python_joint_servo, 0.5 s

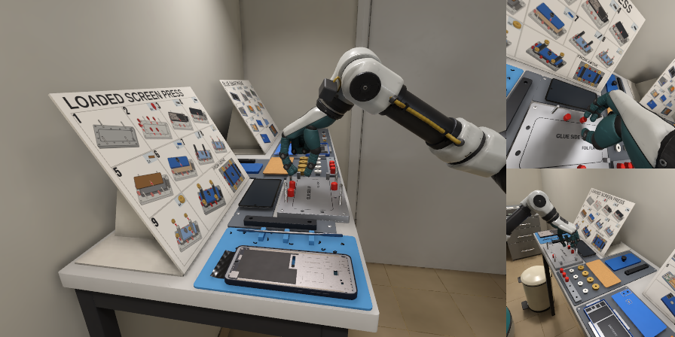R joints 39 19 90 1 -90 25, 592 -403 57, 0 0 -100, 86 -51 0, 19, tips 15 30 124, 24 64 126, 6 64 125, -10 40 66, -22 39 59. Torso joints 273. Base. Camera 651 146 240, 7 -95 -31, -100 -6 -6
arm.servo_j([0.687, 0.337, 1.568, 0.018, -1.579, 0.440])
arm.gripper.move(0.019)
arm.move_thumb(0.015, 0.030, 0.124)
arm.move_index(0.024, 0.064, 0.126)
arm.move_middle(0.006, 0.064, 0.125)
arm.move_ring(-0.010, 0.040, 0.066)
arm.move_little(-0.022, 0.039, 0.059)
torso.move(0.273)
base.move(0.000, 0.000, 0.000)

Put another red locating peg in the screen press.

arm.servo_j([0.486, 0.701, 1.700, 0.345, -1.534, 0.598])
arm.move_little(-0.021, 0.039, 0.059)
